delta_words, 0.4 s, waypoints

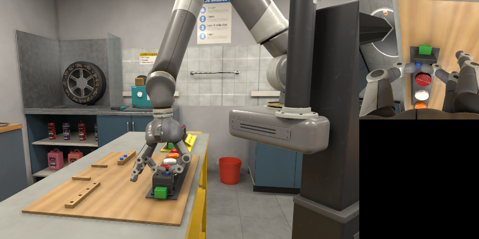R -42 282 741, 5 100 -1, -99 5 16, 9, tips 0 -19 157, 30 97 175, 0 13 159, -30 103 174. Base. Camera 369, 0 15 99, 100 1 0

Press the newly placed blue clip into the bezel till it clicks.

R right 2 down 2 near 1 tipaway 0 open 12t500495500i500513492m500509501r500512492 B500500500
